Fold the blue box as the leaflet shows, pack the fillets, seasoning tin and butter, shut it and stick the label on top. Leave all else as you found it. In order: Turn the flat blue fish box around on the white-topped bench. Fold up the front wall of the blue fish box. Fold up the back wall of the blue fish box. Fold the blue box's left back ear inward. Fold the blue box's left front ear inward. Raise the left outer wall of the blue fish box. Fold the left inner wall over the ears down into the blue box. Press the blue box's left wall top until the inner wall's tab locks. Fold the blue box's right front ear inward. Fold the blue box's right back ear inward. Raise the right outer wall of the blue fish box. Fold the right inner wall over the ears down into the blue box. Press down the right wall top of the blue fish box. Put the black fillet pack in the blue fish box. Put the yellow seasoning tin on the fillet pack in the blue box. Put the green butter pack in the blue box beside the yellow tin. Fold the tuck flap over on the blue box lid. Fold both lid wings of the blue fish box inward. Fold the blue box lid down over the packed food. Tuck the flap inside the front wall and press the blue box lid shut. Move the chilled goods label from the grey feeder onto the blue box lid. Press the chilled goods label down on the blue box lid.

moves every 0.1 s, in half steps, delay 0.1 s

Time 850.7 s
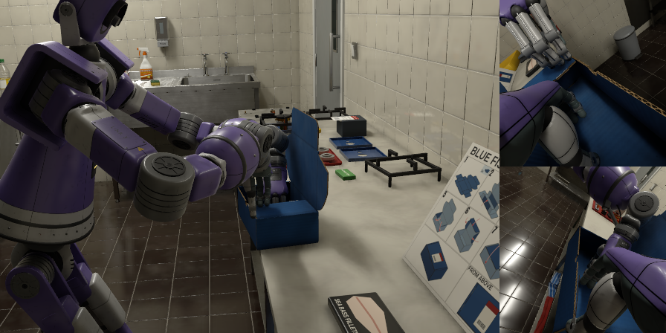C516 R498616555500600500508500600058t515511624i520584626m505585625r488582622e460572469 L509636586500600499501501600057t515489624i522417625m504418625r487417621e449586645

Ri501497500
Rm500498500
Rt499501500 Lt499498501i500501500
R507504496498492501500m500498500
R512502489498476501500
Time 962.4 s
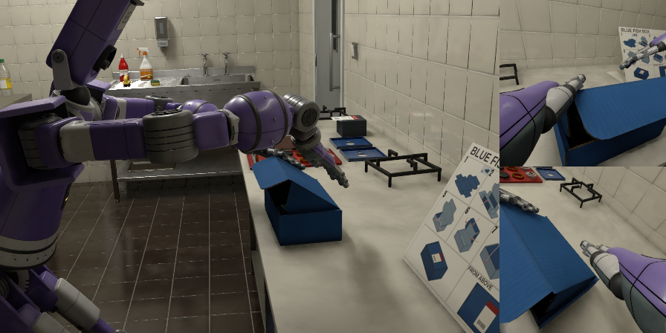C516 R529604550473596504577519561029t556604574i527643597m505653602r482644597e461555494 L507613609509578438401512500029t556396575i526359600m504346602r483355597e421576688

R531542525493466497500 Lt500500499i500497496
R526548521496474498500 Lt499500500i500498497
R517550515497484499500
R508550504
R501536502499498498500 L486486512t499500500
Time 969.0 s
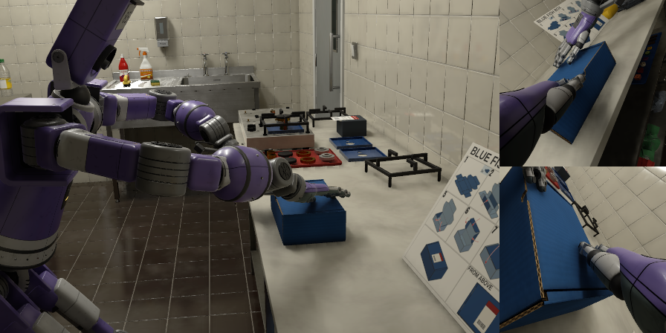C516 R539628555538592501557476579032t557602576i527643597m505653602r482644597e457568486 L495627610512599491419514557031t556396574i527356596m504345600r482355597e425572687

Rt501500500 Li500501501m501501501
R500498500t498501501 L500498500m501502502
R497480499 L501474502e501482502
R493458497t497501500 L505448511501496497500m500503503e496472505
R476444489501496504500t498502498 L514436539498486489500m500501501e475472517
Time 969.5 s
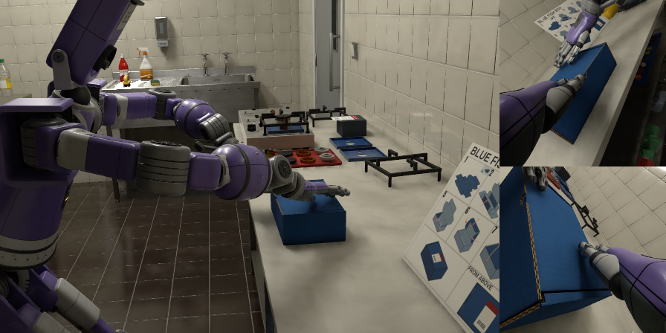C516 R539625555538592500557476579031t557602576i527643597m505653602r482644597e457568485 L496624610512599492419514557030t556396574i527357597m505347602r482355597e424571687

R453448480504492509500 L523442567496478483500
R439450473506488513500 L530444586496472479500m500499499
R430456467506486516500 L531448590496470479500
R429456465506484516500 L530452588496470479500
R426456465507484514500 L531450590496468479500
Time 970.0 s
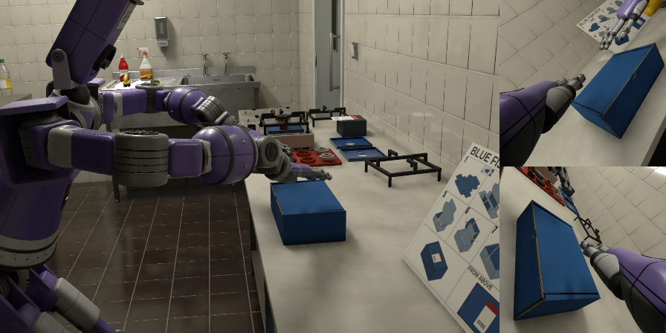C516 R525613549529595506552479583029t555604574i527643597m505653602r482644597e450560475 L503609629529596493412529538029t556396574i527357597m505347602r482355597e414566693

R426456465508484516500 L531450590496468479500
R428456464507486517500 L532452589495470477500
R430454463507486517500 L534452591496470476500
R430454463507484517500e452490464 L534450591496470476500
R430454460507484517500 L534450591497468478500
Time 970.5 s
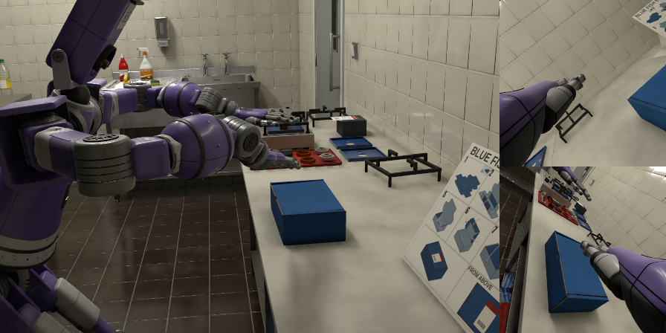C516 R506601541515598515543479588029t555604574i527643597m505653602r482644597e437559463 L512596652548588499413548512029t556396574i527357597m505347602r482355597e404566696

R433454460506484516500 L532452589496468479500
R433454460506486516500 L531452587496470479500e498494501
R437456463506486516500 L531454583496472479500
R459470474505490511500 L519470554497482485500
L507488522500492493500
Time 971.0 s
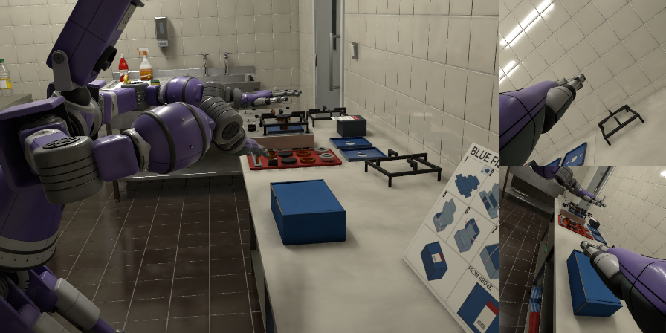C516 R489590531501598521534479592029t555604574i527643597m505653602r482644597e425558455 L520583675562578510423563488029t556396574i527357597m505347602r482355597e402565697

R499500498
hold
R500500500
hold
Lt503502501i500501502
Lt518519511i498509510m499506506r500502502
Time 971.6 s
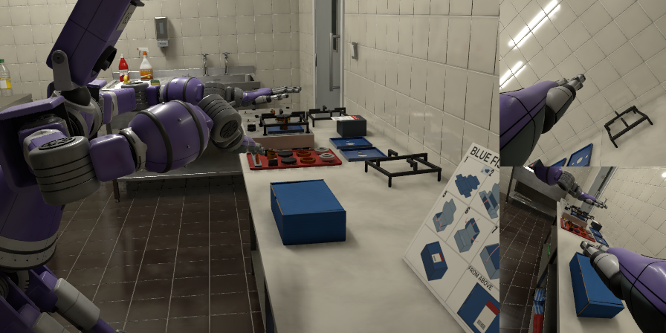C516 R488589531499598522534479592029t555604574i527643597m505653602r482644597e424558455 L521583676563577511425564487029t556396574i527357597m505347602r482355597e402566697

Lt521548530i496518517m499521516r502511511
Lt501576544i495532523m499530519r503521518
Lt458592541m500539517r504531520
Lt441574524i498520511m500528509r503520512
Lt456545506i499509504r502516507
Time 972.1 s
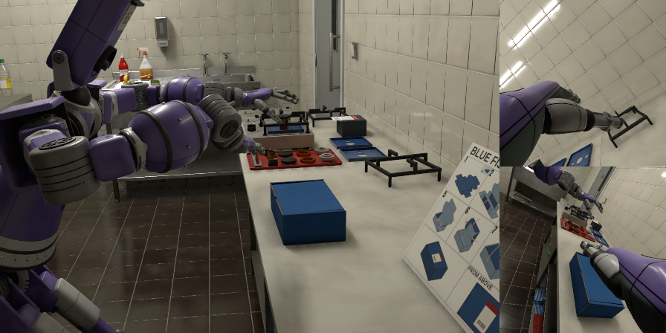C516 R488589531499598522534479592029t555604574i527643597m505653602r482644597e424558455 L521583676563577511425564487081t553481624i522388621m504383624r486381617e402566697

Lt480520497r501509503
Lt490508498
hold
B500502500
Lt499500500 B500503499
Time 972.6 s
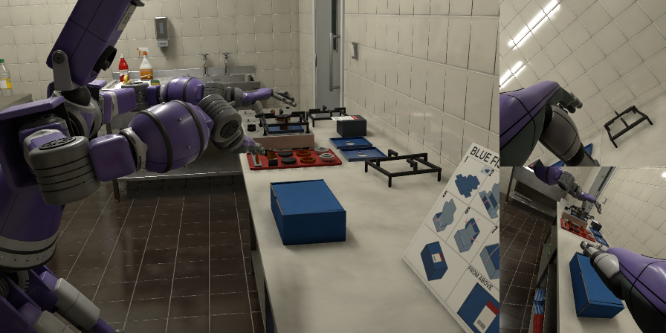C516 R488589531499598522534479592029t555604574i527643597m505653602r482644597e424558455 L521583676563577511425564487096t516512623i521394624m504393625r487393622e402566697

B500505499
B500506498
B500508498
B500509497
B499511497
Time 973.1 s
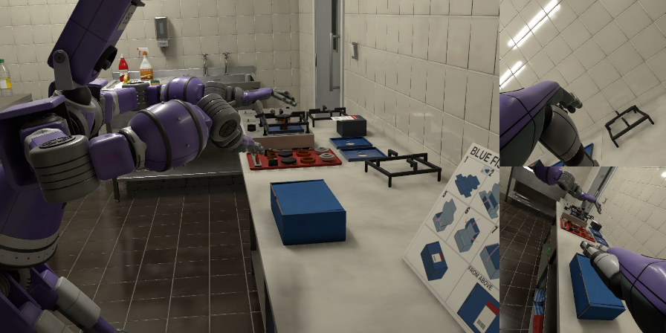C516 R488589533499598522534479592029t555604574i527643597m505653602r482644597e423558457 L521583678563577511424564487096t515512623i521394624m504393625r487393622e403566699

B499512497
L500500500 B499514497
B500515496
B500517495
B499518495
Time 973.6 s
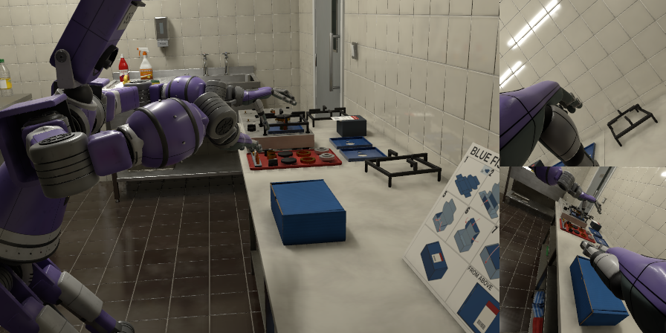C516 R486589539500598522535479591029t555604574i527643597m505653602r482644597e421558463 L522583683564577510424564488096t515512623i521394624m504393625r487393622e403566706

B499520495
B499521495
B499522494
B499524494
B499525493
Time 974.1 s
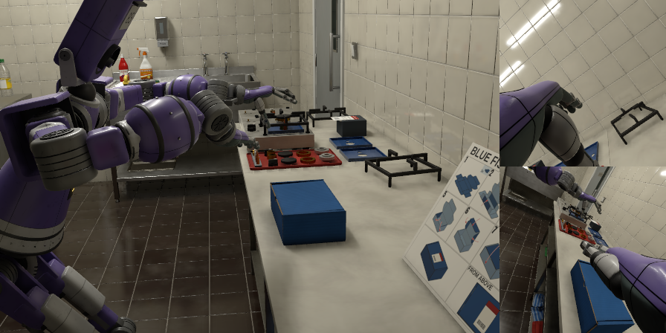C516 R484589547500598522537479591029t555604574i527643597m505653602r482644597e418558472 L523583690564577509424564490096t515512623i521394624m504393625r487393622e405566715

B499527493
B499527493
B499529492
B499530492
B499531492
